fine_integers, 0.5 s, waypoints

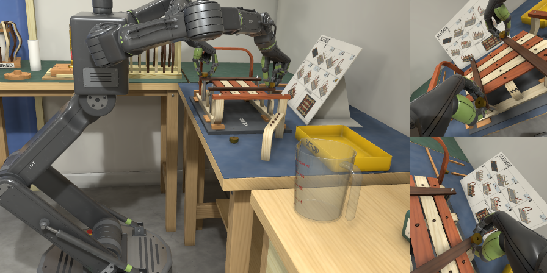R 573 -118 974, 0 0 -100, 82 57 0, 20, tips 15 30 124, 23 65 125, 6 64 125, -10 41 57, -22 41 51. L 374 51 975, 0 0 -100, -100 -9 0, 20, tips 16 -30 124, 24 -63 125, 6 -65 125, -10 -41 57, -22 -41 52. Base. Camera 107 -1483 1264, 17 93 -33, 99 -17 4
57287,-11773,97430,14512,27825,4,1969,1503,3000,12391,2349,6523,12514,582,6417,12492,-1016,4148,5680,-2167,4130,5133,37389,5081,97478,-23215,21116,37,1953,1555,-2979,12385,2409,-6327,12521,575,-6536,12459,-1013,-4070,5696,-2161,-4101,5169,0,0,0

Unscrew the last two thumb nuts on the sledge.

57314,-11830,97404,957,31425,-64,579,1423,4236,12004,2260,5859,12289,581,5790,12273,-1005,4221,5608,-2133,4146,5120,37367,5027,97483,-30053,9013,75,546,1658,-4167,12037,2291,-5728,12345,642,-5949,12304,-998,-4308,5557,-2112,-4071,5171,-14,-15,-1
